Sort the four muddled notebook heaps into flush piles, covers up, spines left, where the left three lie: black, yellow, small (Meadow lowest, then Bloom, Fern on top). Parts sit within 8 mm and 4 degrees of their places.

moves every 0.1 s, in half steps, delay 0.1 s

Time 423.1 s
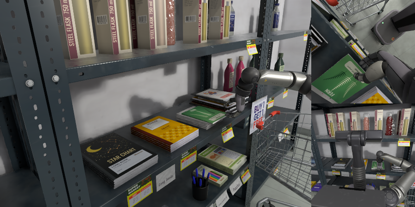C517 R581585494441553561536585461027t513520604i517559605m504559605r489560602e666557487

hold
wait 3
R497496497
hold
hold
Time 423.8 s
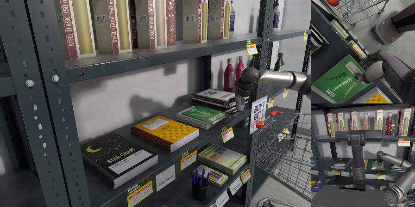C517 R581585494441553561536585461027t513520604i517559605m504559605r489560602e666557487

hold
hold
R499518497
R499538497
R498552499
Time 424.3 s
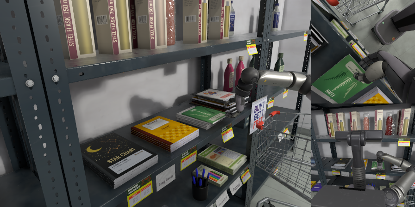C517 R580586494441553561536585461027t513520604i517559605m504559605r489560602e666557487

R500550500
R500534500
R499518497
hold
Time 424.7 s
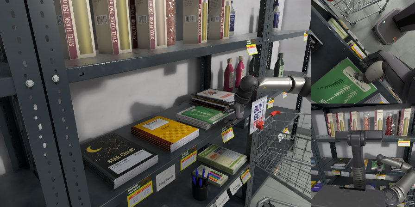C517 R580594494441553561536585461027t513520604i517559605m504559605r489560602e667560487

hold
hold
R492498505
R484498515
R474498524
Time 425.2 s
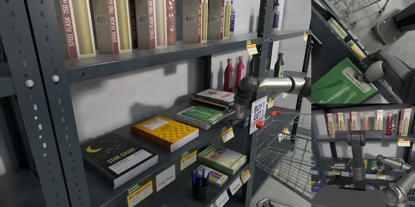C517 R580594494441553561536585461027t513520604i517559605m504559605r489560602e666560488

R471498527
R473498526
R478498519504500501500
R490492509513500511500
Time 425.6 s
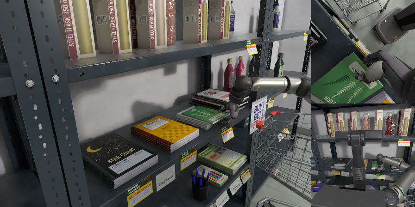C517 R576594499441553561536585461027t513520604i517559605m504559605r489560602e662560487

R499486497526500522500
R508478490541502539500
R511472487552500549500e559520503
R510470485549500551500
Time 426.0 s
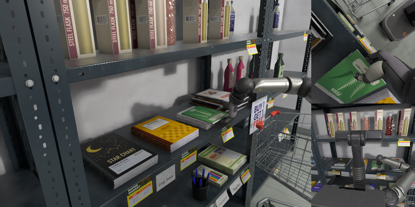C517 R574592501436538567527592473027t513520604i517559605m504559605r489560602e666560488

R507476486542498541500t500503500i500498500m500496500r500496500
R504482491526500527500t500504500i500497500m500495500r500495500
Rm500498500
Rt500503501i500497501m500501500r500495500
